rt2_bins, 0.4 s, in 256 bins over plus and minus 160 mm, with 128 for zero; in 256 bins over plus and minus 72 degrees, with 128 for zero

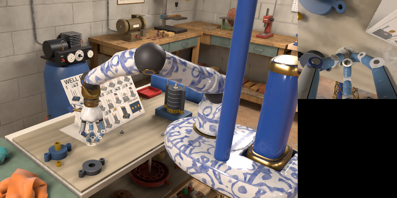R 447 291 88, 1 0 -100, -4 -100 0, 20, tips 0 -17 146, 14 8 147, -17 10 146. Base. Camera -420 961 737, 60 -70 -40, -75 -66 4

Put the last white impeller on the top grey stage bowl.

0 122 51 162 128 128 129 246 128 128 128 128 128 128 128 128 128 128 128 128
